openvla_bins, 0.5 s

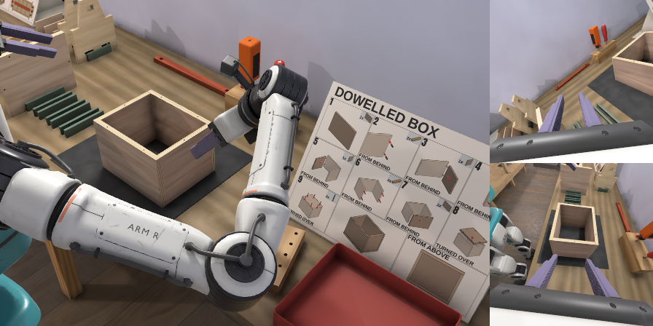R -64 -40 1016, -48 29 83, 69 -46 56, 70. L -477 -284 1256, 72 5 69, 38 81 -45, 37. Base. Camera 812, 1 -76 -65

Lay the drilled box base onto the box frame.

128 128 128 128 128 128 139 87 102 155 82 85 92 73 128 128 128
